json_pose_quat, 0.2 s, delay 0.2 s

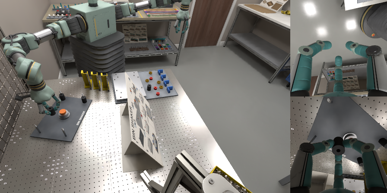R 381 -644 133, 0 1 -100, -54 84 0, 22, tips 0 -19 145, 16 9 146, -17 9 145. L 556 363 296, 0 0 -100, -35 -94 0, 37, tips 0 27 146, 23 -13 147, -23 -13 146. Base. Camera 1054 -821 767, -39 61 -69, 81 59 6
{"right": {"position": [0.381, -0.644, 0.133], "rotation": [0.003, -0.283, 0.959, 0.002], "gripper": 0.022, "thumb": [0.000, -0.019, 0.145], "index": [0.016, 0.009, 0.146], "middle": [-0.017, 0.009, 0.145]}, "left": {"position": [0.556, 0.363, 0.296], "rotation": [0.001, 0.984, -0.178, 0.000], "gripper": 0.037, "thumb": [0.000, 0.027, 0.146], "index": [0.023, -0.013, 0.147], "middle": [-0.023, -0.013, 0.146]}, "base": [0.000, 0.000, 0.000]}

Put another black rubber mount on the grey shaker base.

{"right": {"position": [0.360, -0.730, 0.133], "rotation": [0.002, -0.287, 0.958, -0.003], "gripper": 0.007, "thumb": [0.000, -0.008, 0.140], "index": [0.003, 0.001, 0.139], "middle": [-0.004, 0.002, 0.138]}, "left": {"position": [0.556, 0.364, 0.296], "rotation": [0.001, 0.984, -0.178, -0.001], "index": [0.022, -0.013, 0.146]}, "base": [0.000, 0.000, 0.001]}
